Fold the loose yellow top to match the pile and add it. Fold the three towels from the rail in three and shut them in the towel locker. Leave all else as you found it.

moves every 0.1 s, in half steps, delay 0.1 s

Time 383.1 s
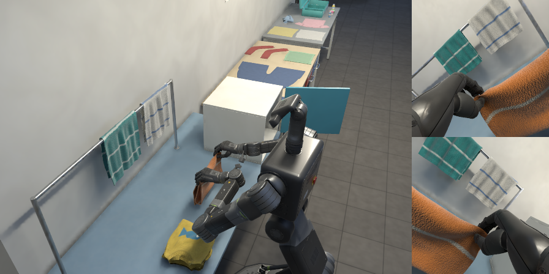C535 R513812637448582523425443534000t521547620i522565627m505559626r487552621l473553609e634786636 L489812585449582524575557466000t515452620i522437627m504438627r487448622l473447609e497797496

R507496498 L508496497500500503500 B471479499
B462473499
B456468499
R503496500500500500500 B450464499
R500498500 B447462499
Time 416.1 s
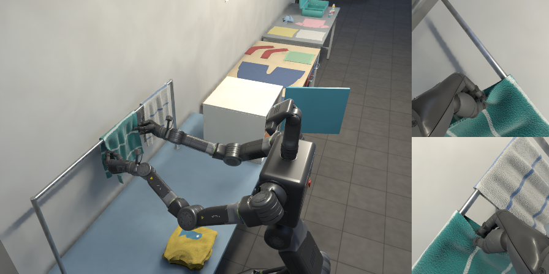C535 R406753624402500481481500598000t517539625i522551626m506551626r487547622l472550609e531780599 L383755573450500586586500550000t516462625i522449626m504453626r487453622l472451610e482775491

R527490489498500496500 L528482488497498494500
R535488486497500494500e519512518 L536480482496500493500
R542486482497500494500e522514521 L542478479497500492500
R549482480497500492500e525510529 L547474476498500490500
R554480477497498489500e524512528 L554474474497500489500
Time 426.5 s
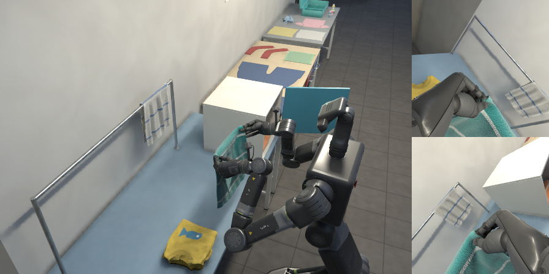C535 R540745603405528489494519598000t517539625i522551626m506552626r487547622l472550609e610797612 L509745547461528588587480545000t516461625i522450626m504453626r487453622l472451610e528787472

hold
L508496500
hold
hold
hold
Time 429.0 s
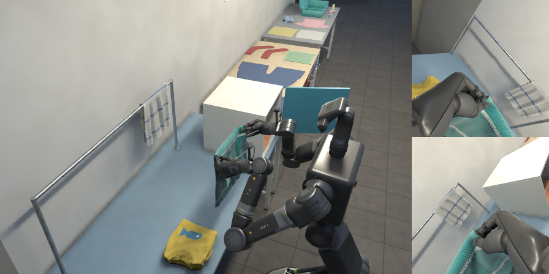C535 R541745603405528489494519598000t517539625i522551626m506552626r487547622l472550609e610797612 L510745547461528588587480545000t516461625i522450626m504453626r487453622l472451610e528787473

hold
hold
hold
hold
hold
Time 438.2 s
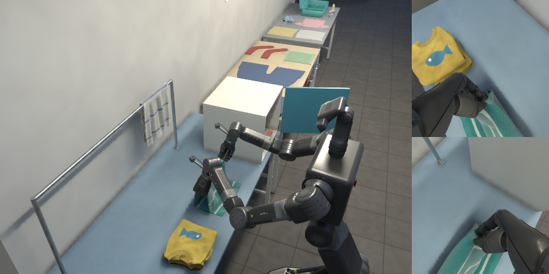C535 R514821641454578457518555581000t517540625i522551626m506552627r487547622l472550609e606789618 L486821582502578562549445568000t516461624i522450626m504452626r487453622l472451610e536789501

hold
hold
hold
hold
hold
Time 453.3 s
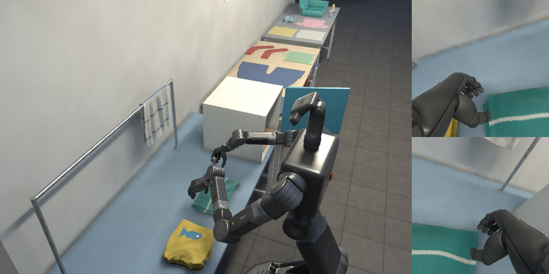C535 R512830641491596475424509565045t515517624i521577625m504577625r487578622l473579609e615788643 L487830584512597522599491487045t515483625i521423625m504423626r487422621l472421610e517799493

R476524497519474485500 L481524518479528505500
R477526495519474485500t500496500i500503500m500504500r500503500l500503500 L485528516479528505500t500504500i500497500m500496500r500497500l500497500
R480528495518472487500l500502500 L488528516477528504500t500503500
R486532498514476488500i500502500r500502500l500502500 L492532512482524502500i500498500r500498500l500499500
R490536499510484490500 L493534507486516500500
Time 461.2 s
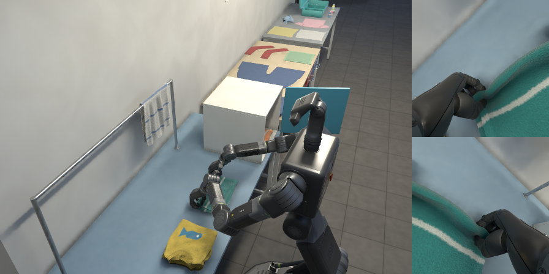C535 R510857639514599493410516542005t520544620i529565626m503563626r488557622l472559609e603793637 L487856587514599494590485460001t519456621i529441625m505439625r487444622l472442609e518798502

Lr500502500
hold
Lm500514494
hold
R503502494 L503502497
R504498493500498503500 L504498496
R505492491 L507492496500500503500
R508484491502498504500 L510486493502500504500
R508476491503498506500 L512478493503502506500
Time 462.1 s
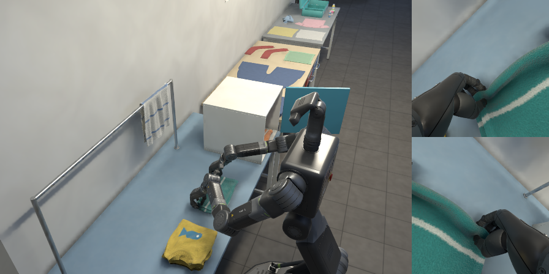C535 R511856638513599494410515541005t521544620i529565626m503563626r488556622l472558609e605793637 L487856587513599494590485460001t519456621i529441625m504439625r487445622l472443609e518798502

R511470491503498506500t500531482 L514474491503502506500l500501500
R512468490503498506500 L514468491503500506500
R515466490502498507500i490473489m501486494l500499500 L517466491504500507500t503466479
R515464490503500511500i490472489r500499500 L517464491505500510500
R518460492505500513500i494470488m501485494 L520462491505500513500i490521491
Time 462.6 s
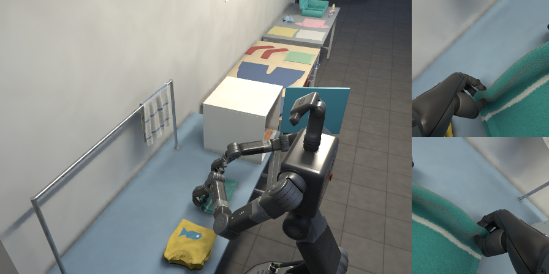C535 R514849637508600496409509540004t518545620i522567626m503562626r488556622l472558609e610792639 L490849585508600496591491459000t519455621i530441625m504440625r487445622l472444609e518799498

R521458489506500514500 L521460489506500514500
R524456489508500515500i497469487r500499500l500499500 L522456488508500515500t503466478m501513495
R524456487508500515500 L524458487508500515500r500501500l500501500
R524458487506500514500t503530482 L524458487506500514500
R519464488506500511500 L521466489506500511500t503465478e495498487
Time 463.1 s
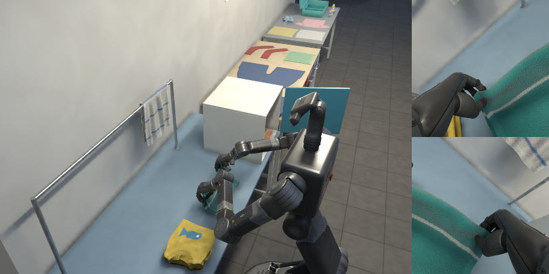C535 R518840635496600502409496540004t518546620i519567627m502562626r488555622l472557609e619791642 L495840583496600502591504459000t519455622i530442625m504441625r487446622l472444609e519800493

R515472492503500508500i501468487m503486493 L515472492503500508500i490522491m500513494e494496492
R508482494503500506500 L508482494503500506500
R506490497 L504490496i493525489m501513494r500501500l500501500
L501496496i499527488
Rt501530482m501485493
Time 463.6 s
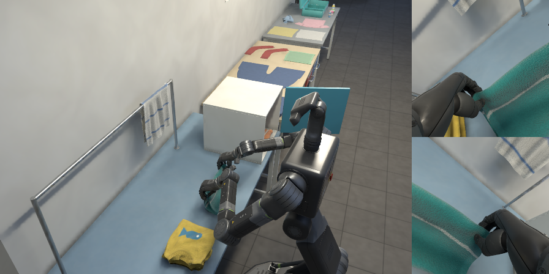C535 R521835634491599504409490540004t520546620i522568627m504562626r488555622l472556609e624790643 L498835582491599504591510459000t515454621i521439626m504442625r487447622l472445609e518800491

Lm501513494
Lt504465478
Rr500499500
hold
R500496497t501530481
R501488496502500504500 L503490497502500504500
R505480494503502508500 L507482496503500508500
R512470493506502514500 L512470493506500514500
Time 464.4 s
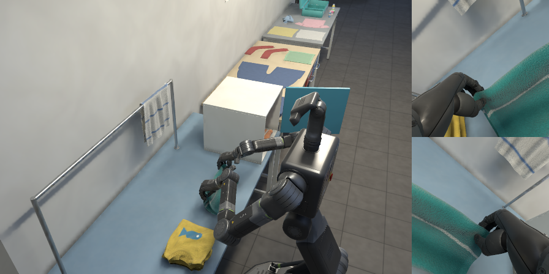C535 R521834634489599504409488540004t520547620i522568627m504563627r488554622l472556609e625790643 L498834582489599505591512459000t517454622i524439626m505441626r487447621l472446609e518800491

R517462491508502518500 L514460491508500515500
R517450491511500521500 L517452491509500520500
R515446492511500524500e534490505 L517448491509500522500
R512446493511500524500e534490505 L515448492511500524500m500514493
R512446493512502525500t501529482e534492502 L511446491512500525500
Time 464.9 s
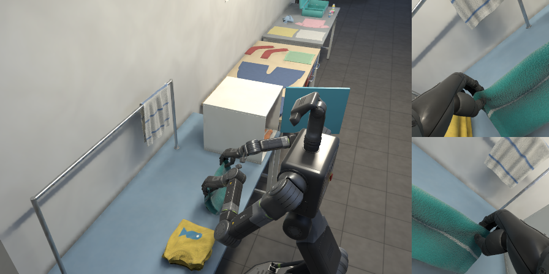C535 R523825632476596511412474539003t520547620i522568627m503563627r488554622l472556609e632789643 L500825581476597510588526460000t517454622i524439626m505441626r487447621l472446609e518801489

R511446491512502525500e532498498 L510446493514502526500
R510446493512500528500 L510446493512500528500
R508448494511500527500i497466486 L508450494512500525500
R507454496511500524500 L507454496509500522500
R504464496509500520500m501483492 L504464496508500518500e492492500
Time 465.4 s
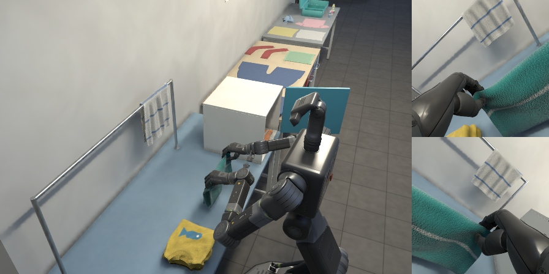C535 R525812632456588519420452536003t520548619i523569627m503563627r488554622l472556609e640788643 L502812580456588520580548464000t517453622i524439626m505441626r487447621l472446609e518800488

R501474496507500512500 L503472497506500514500
R500484497504500507500t500527483 L500484497
hold
Rl500499500 L500500497501500501500
hold
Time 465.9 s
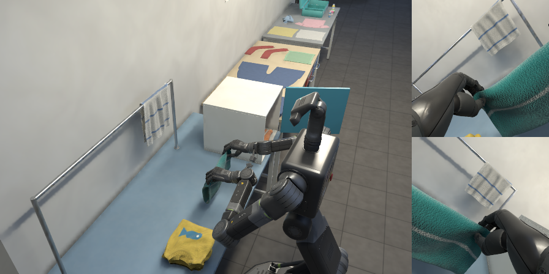C535 R526807632448582523425443534002t521549619i524569627m503563627r488554622l472556609e642788642 L502807580448582523575557466000t517453622i525439626m505441626r487447621l472446609e517799489

L500500497
hold
hold
hold
R499498499
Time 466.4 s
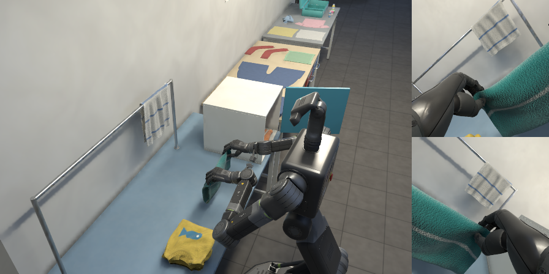C535 R526807632448582523425443534002t521549619i524569627m503563627r488554622l472556609e642788642 L502807580448582524575557466000t517453622i525439626m505441626r487447621l472446609e517799488

hold
hold
hold
hold
hold
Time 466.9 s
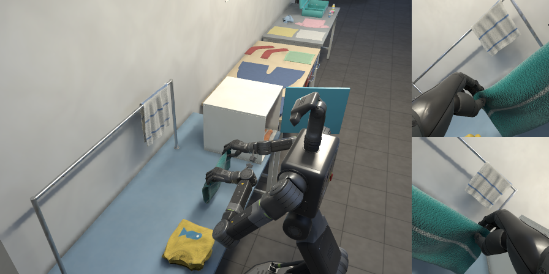C535 R525807632448582523425443534002t521549619i524569627m503563627r488554622l472556609e642788642 L502807580448582524575557466000t517453622i525439626m505441626r487447621l472446609e517799488

hold
hold
hold
hold
hold
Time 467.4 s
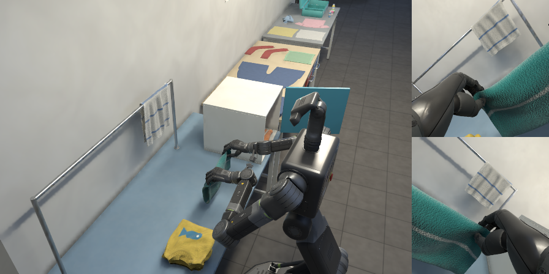C535 R525807632448582523425443534002t521549619i524569627m503563627r488554622l472556609e642788642 L502807580448582524575557466000t517453622i525439626m505441626r487447621l472446609e517799488

hold
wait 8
B498499500
B492495499
B481488497
B469481495
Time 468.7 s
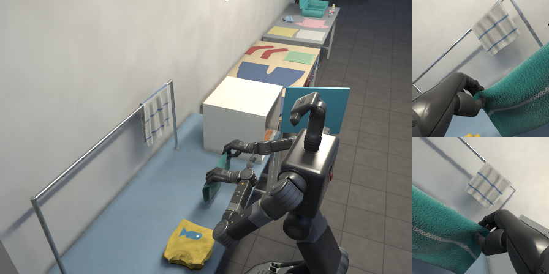C535 R526807632448582523425443534002t521549619i524569627m503563627r488554622l472556609e644788642 L503807580448582524575557466000t517453622i525439626m505441626r487447621l472446609e518799488

B458475494
B451471493
R506496500500500503500 B446468492
B444467492
B445468492
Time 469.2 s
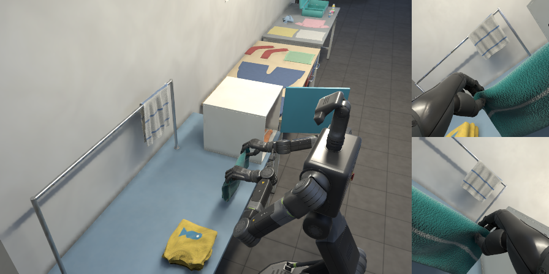C535 R559807634448582525426443536002t521549619i524569627m503563627r488554622l472556609e679788641 L534807583448582525574557464000t517453622i525439626m505441626r487447621l472446609e549799491

B449470493
L497498497 B456474494
B464479495
B474485496
B486492498
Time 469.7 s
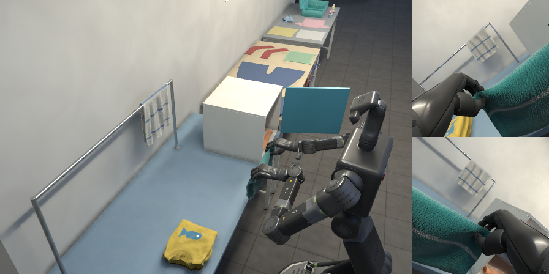C535 R587807635448582526427442538002t521549619i524569627m503563627r488554622l472556609e703789640 L562806585449582526573558463000t517453622i525439626m505441626r487447621l472446609e571799493

B496495499
B502492499
B505485498
R503500506 B506475498
B508467497
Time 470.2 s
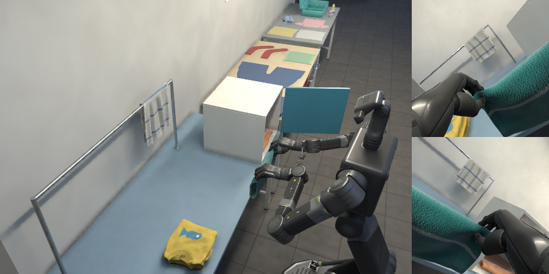C535 R591807638449582526427443538002t521549619i524569627m503563627r488554622l472556609e709789642 L565807588449582527573557462000t517453622i525439626m505441626r487447621l472446609e575799496

B509459496
B510453495
B511447495
B513443495
B514440495
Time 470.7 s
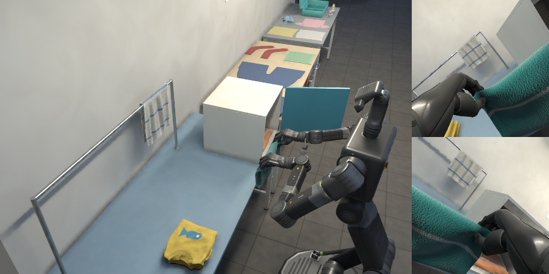C535 R602807664449582527428443539002t521549619i524569627m503563627r488554622l472556609e721789668 L576807614450582527572557461000t517453622i525439626m505441626r487447621l472446609e585799525

B514439495
B514437494
B514438494
B514440494
B513442495
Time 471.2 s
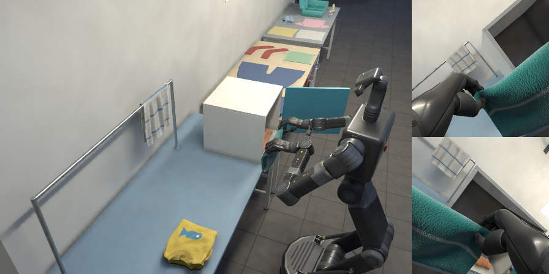C535 R616807697450582528429443541002t521549619i524569627m503563627r488554622l472556609e735789698 L589807647450582528571557459000t517453622i525438626m505441626r487447621l472446609e596799558

B512446495
B511451495
B510457496
B508464497
B506472498
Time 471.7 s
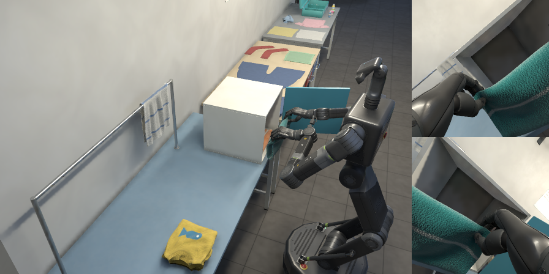C535 R628807722450582528430443542002t521549619i524569627m503563627r488554622l472556609e746789721 L600807674451582529571557458000t517453622i525438626m505441626r487447621l472446609e604799582

B504481498
B503489499
hold
hold
hold
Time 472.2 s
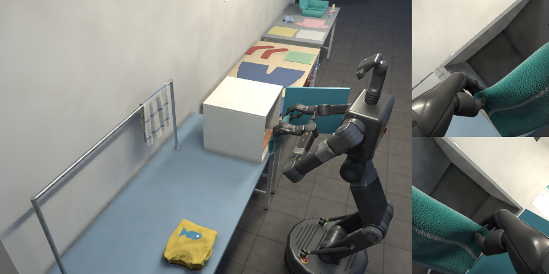C535 R631807729450582529430443542002t521549619i524569627m503563627r488554622l472556609e748789726 L603807681451582529570557458000t517453622i525438626m505441626r487447621l472446609e606799587

hold
hold
hold
hold
hold
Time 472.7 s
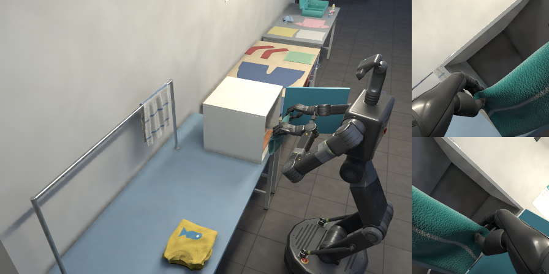C535 R631807729450582529430443542002t521549619i524569627m503563627r488554622l472556609e749788726 L603807681451582529570557458000t517453622i525438626m505441626r487447621l472446609e607799588

hold
hold
hold
hold
hold
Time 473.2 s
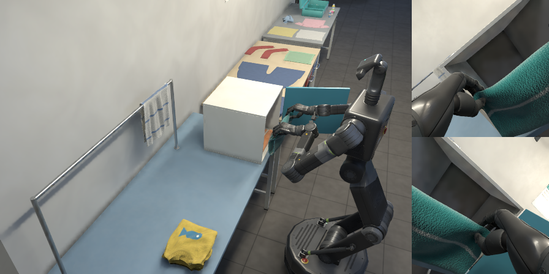C535 R631807729450582529430443542002t521549619i524569627m503563627r488554622l472556609e749789726 L602807681451582529570557458000t517453622i525438626m505441626r487447621l472446609e607799588

hold
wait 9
R497498506501498501500 L502500504501498501500
R498498514 L503500511503496506500
R494500527503494503500 L505502521504494507500
R490500534502492504500 L501504528505494510500
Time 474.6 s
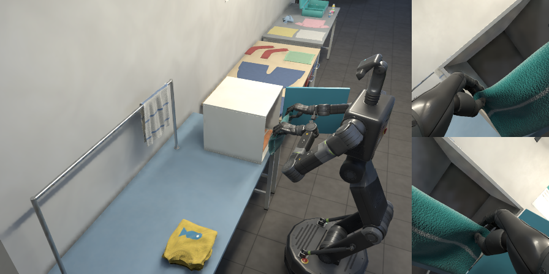C535 R631807731450582529430442541002t521549619i524569627m503563627r488554622l472556609e749788726 L603807682449581529570559460000t517453622i525438626m505441626r487447621l472446609e607800589

R483502542502490504500 L495504534506492511500
R476500543503490506500 L488504536507490512500
R469502539504490504500 L481502532507490512500
R460502534504492504500 L474502528507490512500
R451502528503494506500 L464502524507492512500i495528487e496490521
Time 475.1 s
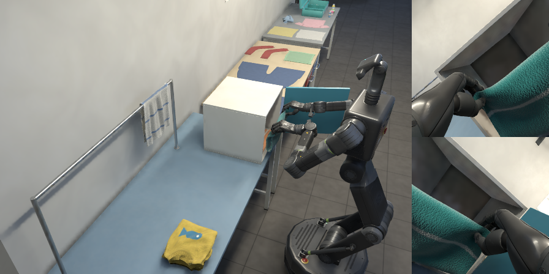C535 R625808741445580526428439534002t521549619i524569628m503563627r488554622l472556609e748784729 L600808690439574529567567468000t517453621i525438626m505440626r487447621l472446609e611801597

R443502526503498506500 L454502523507496512500
R434504526503500506500 L440500526506498514500
R427502528503502506500 L430502528505498513500
R425504531503502506500 L426500532506498511500
R426502532504502507500e428514495 L425500534506498511500e484478520
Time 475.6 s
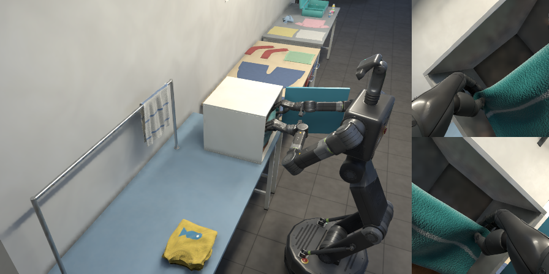C535 R610809748442577527430436532002t521549619i524569628m503563627r488554622l472556609e736789729 L587809697431566530560575474000t516452621i522438626m504440626r487447621l472446609e609798601

R432504529503502506500e432510494 L429500532506498511500e487476523
R437502526503502506500 L436498527506498511500e489478523
R440502523 L441500524505500510500
R443502523503502506500 L446500523503500508500
R444502522 L447500521503498506500
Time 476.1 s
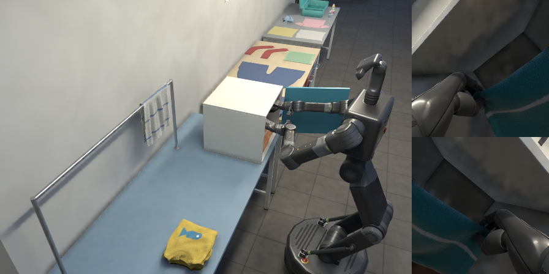C535 R594811756440574529433433532002t521549619i524569628m503563627r488554622l472556609e719791728 L570809705425559531554581477000t516452621i522438626m504440626r487447621l472446609e607793606

R447502521502502504500 L450500521503498506500
R447500521502502504500 L448500520503498506500
R450502521 L450498521504500507500
R451502520503502503500 L454500520504500507500
R454500520503502503500 L455500518504498507500
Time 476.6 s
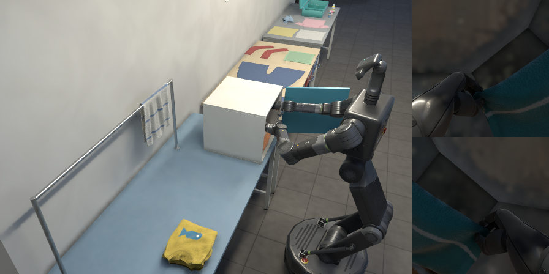C535 R581812762438573530435431532002t521549619i524569628m503563627r488554622l472556609e705792725 L557810711422554532551584480000t516452621i522438627m504440626r487447621l472446609e607790612

R458502515502502504500 L461500515503498506500
R465500514502502504500 L466500512502498504500
R473500508 L475498509502500504500
R483498506 L483498506502500504500
R490498502 L492498500
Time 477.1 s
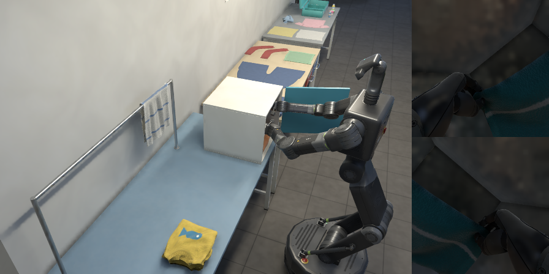C535 R571813766437571531437430532002t521549619i524569628m503563627r488554622l472556609e693791721 L549810715420551532547586482000t516452621i522438627m504440626r487447621l472446609e609786619

hold
R500496497501500501500 L500496497
hold
hold
hold
